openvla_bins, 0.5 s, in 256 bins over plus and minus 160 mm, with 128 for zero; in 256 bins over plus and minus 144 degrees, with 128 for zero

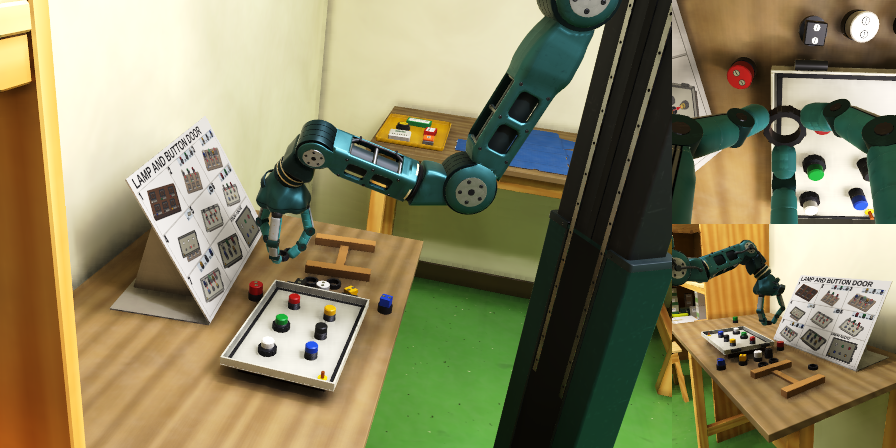R -104 51 1254, -9 90 42, 73 35 -59, 26, tips 0 -21 152, 19 11 152, -18 10 152. Base. Camera 696, 9 -90 -42

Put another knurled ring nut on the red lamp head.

129 127 129 128 128 128 19 128 128 128 128 127 128 127 128 129 112 128 131
